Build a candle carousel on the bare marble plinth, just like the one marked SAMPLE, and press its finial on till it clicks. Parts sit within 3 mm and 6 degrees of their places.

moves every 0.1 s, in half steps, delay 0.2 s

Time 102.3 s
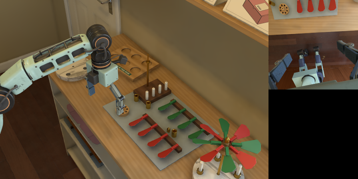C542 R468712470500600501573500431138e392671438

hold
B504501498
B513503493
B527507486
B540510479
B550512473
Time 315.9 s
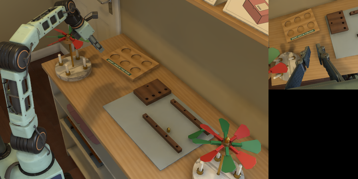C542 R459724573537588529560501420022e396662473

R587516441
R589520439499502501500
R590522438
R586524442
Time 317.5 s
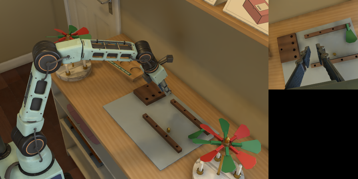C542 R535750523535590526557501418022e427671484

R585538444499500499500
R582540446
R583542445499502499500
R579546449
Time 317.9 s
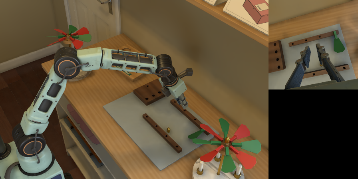C542 R553758511534591525558501418022e443681484

R574548453
R556544463
R536534477
R517518489
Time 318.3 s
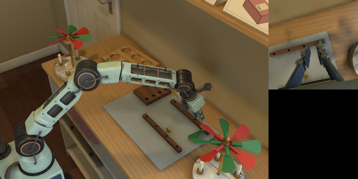C542 R568767501534591524557500418022e458693480

R506506497500502500500
hold
hold
R499514501
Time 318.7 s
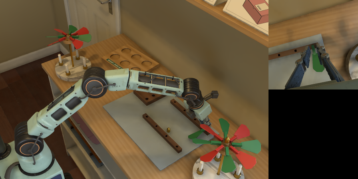C542 R571771499534591524556500417022e460696480

R500526503
R501532504500500503500
R500528503
R500518500
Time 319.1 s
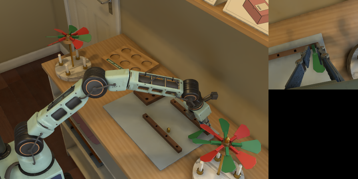C542 R571774500534591524556500417022e461697480

hold
hold
R500500500500500500478
hold
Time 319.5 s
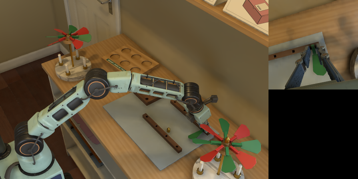C542 R571777500533591524556501417022e461697480

hold
hold
hold
hold
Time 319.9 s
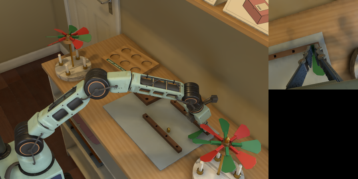C542 R571777500533591524556501417009e461697480

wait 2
R500482500
R499468501
R493464504500498500500
R486470511
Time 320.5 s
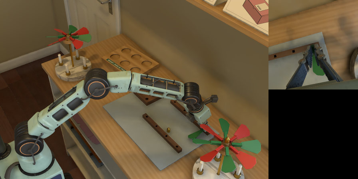C542 R571775500533591524556501417009e461697480

R466468525500496500500
R444464540500492500500
R427460554500490500500
R421462559499490501500e435448521
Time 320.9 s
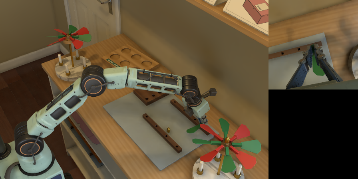C542 R564767505533591525559501420009e454689481

R417464561497488503500e436454520
R417464561499486504500e438458510
R415464562500486503500e438462504
R415464562500486503500
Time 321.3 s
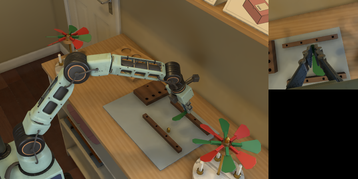C542 R548760516531591527565500424009e439678485

R415466565499484501500
R418466562499484501500
R414466563500484503500
R417466561500484503500
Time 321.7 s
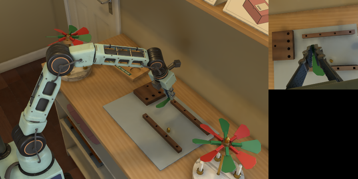C542 R527751532527591530574500433009e426671484

R415468562499482501500
R415468562499482501500
R414466563499482501500
R418466562499482501500
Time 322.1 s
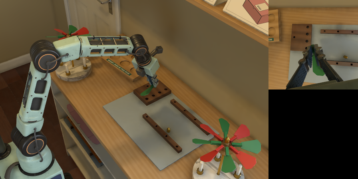C542 R511745544523592532581500442009e416667482

R418468562500482503500
R415468565500482503500
R414466563499482501500
R415468562499484501500
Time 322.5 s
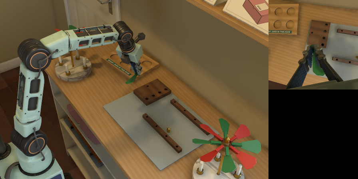C542 R492737557518592534588500453009e409665480

R415468562500484503500
R415468565500482503500
R417468563500482500500
R415468562500484500500
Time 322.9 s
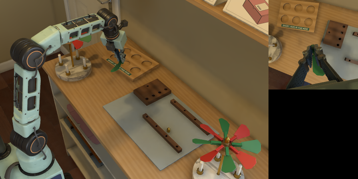C542 R473730571513593535593501464009e405664481

R414468563500484503500
R417470563499484501500
R417472563500486500500
R414472563501486501500
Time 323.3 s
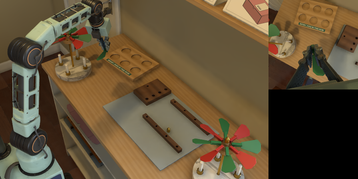C542 R455723584508593536597501476009e404665485

R414478563501486501500
R414486566500488500500
R414500566500488500500
R422514561500490500500
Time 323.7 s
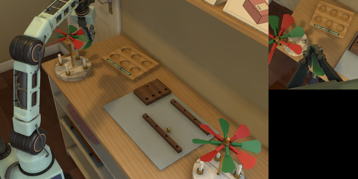C542 R434717600504593536599501487009e403667493

R444520548501492501500e487512535
R461518535
R478510518501498501500
hold
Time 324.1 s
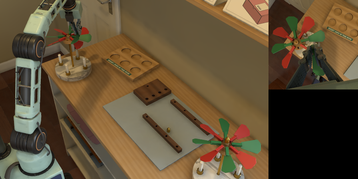C542 R420721611502593536600501493009e400670501

hold
hold
R484502501
R466502502497502500500
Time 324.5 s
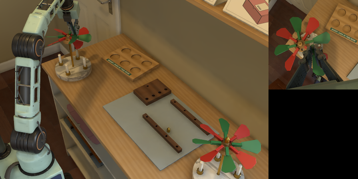C542 R419721611501593536600501493009e400670501

R449502505494502500500
R443508505494502500500
R459520503
R480524500
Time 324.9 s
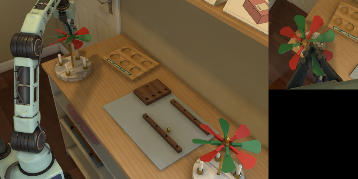C542 R411722612502594534600501492009e397671502

R493516498
hold
hold
hold
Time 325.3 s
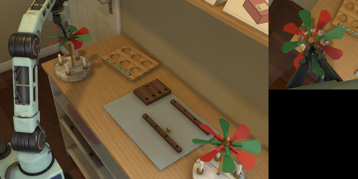C542 R407726612502594533600501492009e396670502

R503502500
R500506500
R500510500
R500512500499500499500
R501512499
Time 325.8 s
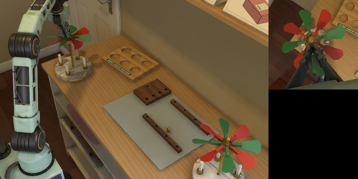C542 R407727612502594533600501492009e396670502

R500512500
R500510500
R500510500
R499512499
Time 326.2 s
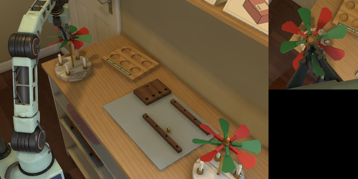C542 R407729612502595533600500492009e396670502

R499510499
R500504500
hold
hold
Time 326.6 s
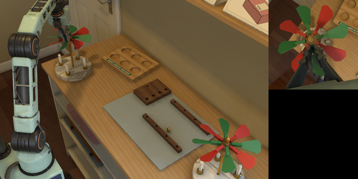C542 R407731611502594533600500492009e396670501

R499500499500504500500
R497502497503508500500
R496502496503512500500
R494502494503516500500
R493502496503518500500
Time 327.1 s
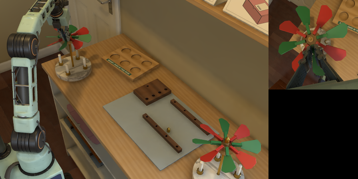C542 R406731611504594534599501486009e395669500

R493502493503516500500
R496502496501512499500
R497502497501510499500
hold
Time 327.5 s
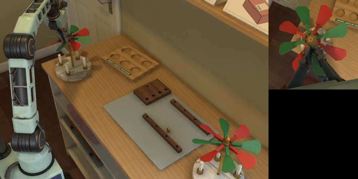C542 R405731610508593535597501475009e394668497

hold
hold
hold
R500500500500500500510
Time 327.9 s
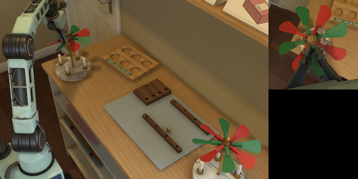C542 R405732609510593535596501472009e393668497

R500500500500500500506
hold
hold
hold
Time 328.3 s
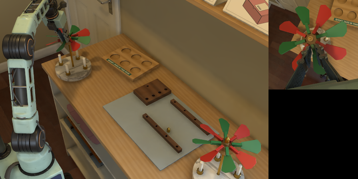C542 R405732609510593535596501472015e393668497

hold
R500484500
R500468500500500500513
R507460496
R517464489500502500500
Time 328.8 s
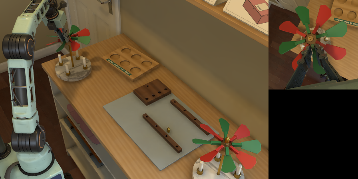C542 R405728609510593535596501472016e393668497

R542468471500504500500
R565472455500506500500
R582480441500508500500
R585492435500508500500
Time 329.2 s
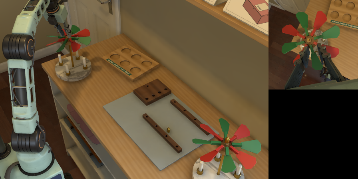C542 R414721603511593535595501470028e395666492

R589506431500508500500
R588516430500508500500
R583522431500510500500
R581526431499510499500
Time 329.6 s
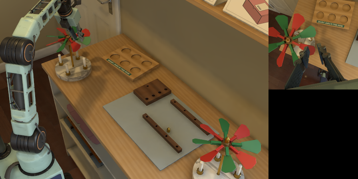C542 R430721591512593535594501465028e397663481

R581532428499510499500
R578534431500510500500
R579534429501512499500
R578536428500512497500
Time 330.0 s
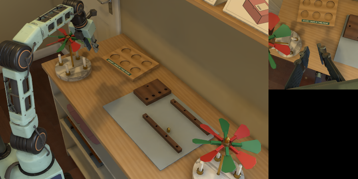C542 R448727576515593535591501458028e397662473

R578538428499512499500
R578540431500512500500
R579542429500512500500
R576540429499510499500
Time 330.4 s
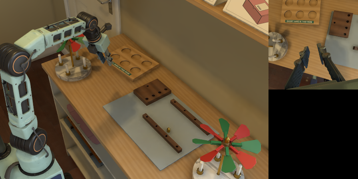C542 R468737558519592534586501449028e397662469

R578540431499512499500
R578540431501512499500
R579540429501512499500
R578538431500510497500
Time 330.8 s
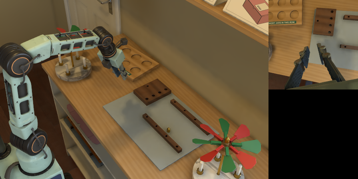C542 R483744545522592532582501443028e400662470

R578540431499510499500
R576540432499512499500
R578540431500512500500
R578540434501510499500e548516529
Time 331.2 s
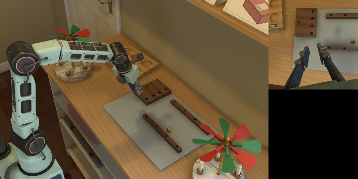C542 R502754528525592531577500436028e407663474

R579542432500508497500
R576544435500508497500
R578546434500508497500
R572548439500508500500
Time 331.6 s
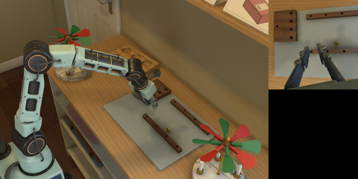C542 R519763514527591530572501431028e419668480

R553542454500506500500
R532534472
R516518488500502497500
hold
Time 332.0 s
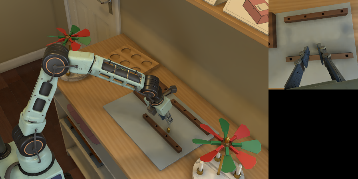C542 R531773503528592529570501428028e431673481

hold
hold
R500510500
R500522497
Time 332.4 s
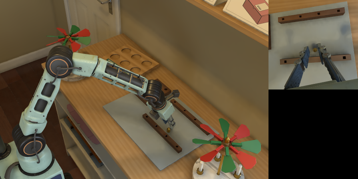C542 R532773503529591529569501428028e432673481

R500530497
R500532500
R500528500
R499522499
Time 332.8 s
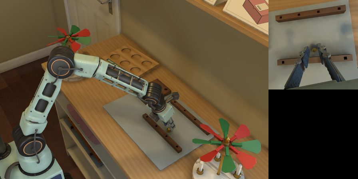C542 R532779503529591529569500428028e434674482

R500510497
R500504500
hold
R499500501500500500472
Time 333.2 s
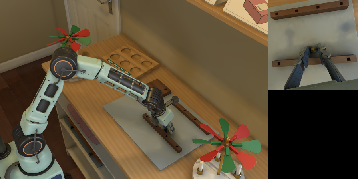C542 R532782502529591528569500428028e435675482

hold
hold
hold
hold
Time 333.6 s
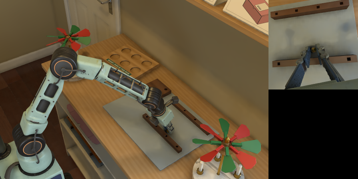C542 R532782502529591528569500428015e435675482

hold
hold
hold
R500486500
R497472503
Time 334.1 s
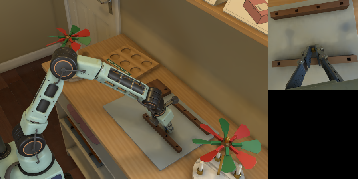C542 R532782502529591528569500428015e435675482

R486462514500498500500
R470458529500496500500
R451454547500496500500
R437450561500494500500
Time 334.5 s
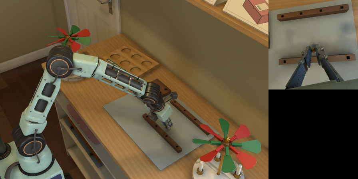C542 R529774506529591529570500429015e429672481

R429450568500492500500
R429452568500492500500
R428454569499492501500
R428454569500490503500
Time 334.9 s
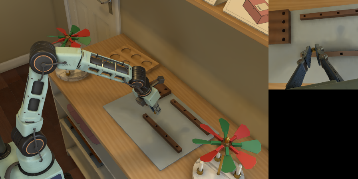C542 R514764520529591530574499432015e415666479

R426456571501490501500
R426454571501490501500
R426456571500490500500
R428456572500488500500
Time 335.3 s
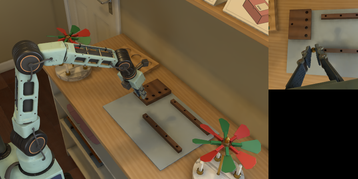C542 R497754535526591532578500438015e405663474

R425456572500488500500
R425458572500488503500
R424458573501488501500
R426460571500490500500
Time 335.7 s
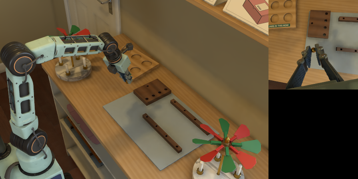C542 R479743553522591534584500445015e400662471

R425460569500490500500
R424460573501488501500
R424462573501488501500
R424464573500488500500
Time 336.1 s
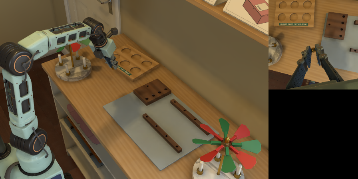C542 R464735566520591535587500451015e398662471

R424466571500490500500
R424468571501490501500
R421468573501490501500
R422470572500490500500
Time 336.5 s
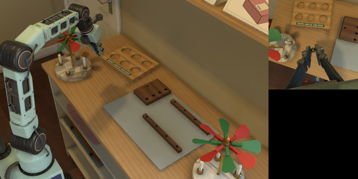C542 R447727582517591537591500459015e397663477

R421474573501490499500e491508545
R421478573503490500500
R418482573501490501500
R421486573500492500500
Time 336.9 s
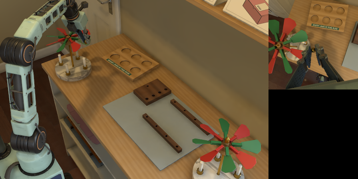C542 R429722598514591538594500465015e396665487

R418496573500492500500
R422504569503494500500
R442514553503494500500
R464518532
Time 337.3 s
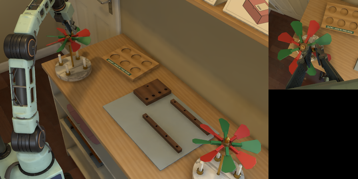C542 R412721613512592538596499470015e394669500

R483514517
hold
hold
hold
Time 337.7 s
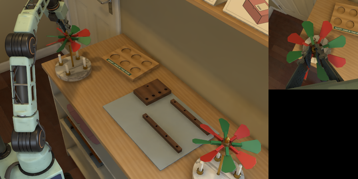C542 R407723618512591539596500472015e393671503

R501502499
R503506500501500501500
R504510499
R503510497500500503500
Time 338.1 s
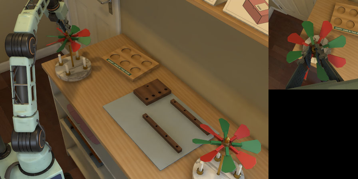C542 R407724618511591540596501472015e393671503

R501510499
R500512500
R500512500
R500506500
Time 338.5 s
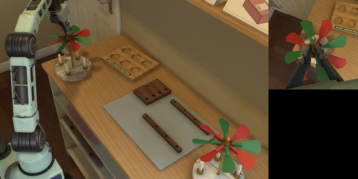C542 R408726617510591540596501472015e393671502

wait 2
R500504500
R500510500
R500514500
R500516500
